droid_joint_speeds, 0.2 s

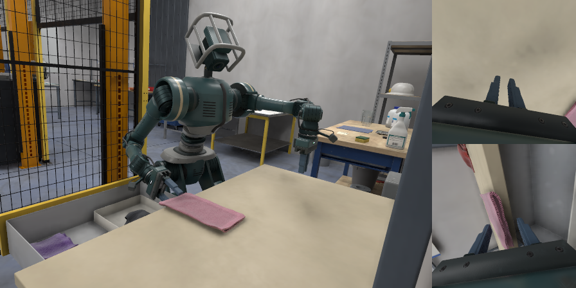R joints -46 6 31 131 -101 37 -149, 313 -336 157, 92 19 -34, -33 -8 -94, 55. L joints 88 21 -86 79 -93 93 -111, 526 83 263, 0 1 -100, 21 -98 -1, 18. Torso joints 375. Base. Camera 1024 -820 568, -72 65 -24, 66 75 8

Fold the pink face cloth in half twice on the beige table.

[-0.02, 0.01, 0.03, 0.07, -0.04, 0.02, 0.09, 0.50, 0.00, 0.00, 0.00, 0.00, 0.00, 0.00, 0.00, 0.84, 0.000, 0.000, 0.000, 0.00]
